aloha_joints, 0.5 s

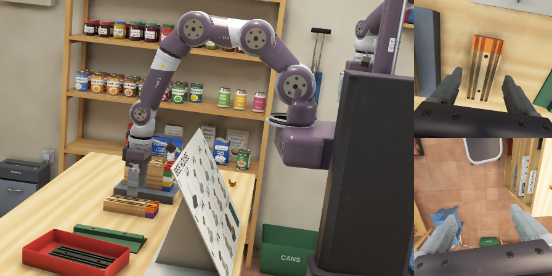R joints -24 -3 23 108 0 52 24, 344 -59 357, 0 0 -100, 0 100 0, 94. L joints 83 47 29 84 0 20 -2, 109 592 75, 0 1 -100, -99 16 0, 72. Torso joints 893. Base. Camera -1407 432 611, 97 -2 -24, 1 -99 10
[1.449, 0.814, 0.505, 1.472, -0.007, 0.344, -0.038, 0.76, -0.424, -0.054, 0.406, 1.891, 0.001, 0.899, 0.423, 1.00, 0.893, 0.000, 0.000, 0.000]

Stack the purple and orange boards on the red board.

[1.448, 0.943, 0.515, 1.381, -0.008, 0.293, -0.035, 0.76, -0.423, -0.054, 0.406, 1.891, 0.001, 0.899, 0.422, 1.00, 0.893, 0.000, 0.000, 0.000]
